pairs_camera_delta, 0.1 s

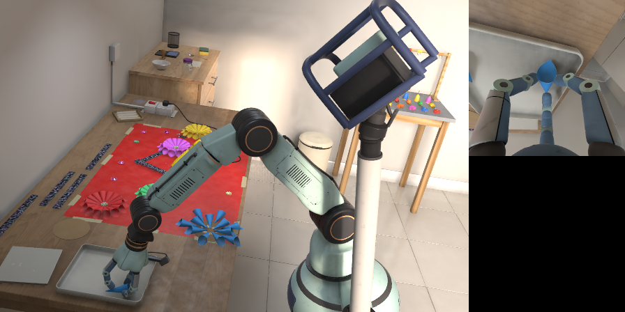R -312 363 1286, -33 85 40, -36 28 -89, 32, tips 0 -24 148, 18 11 145, -23 13 147. Base. Camera 1722, 13 -88 -45

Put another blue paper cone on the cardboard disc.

position x=+5 y=-21 z=-8 rotation rx=-0.3 ry=+1.4 rz=+0.4 grip=-3 thumb thumb_x=+0 thumb_y=+1 thumb_z=-1 index index_x=-1 index_y=-2 index_z=-1 middle middle_x=+0 middle_y=+1 middle_z=+0
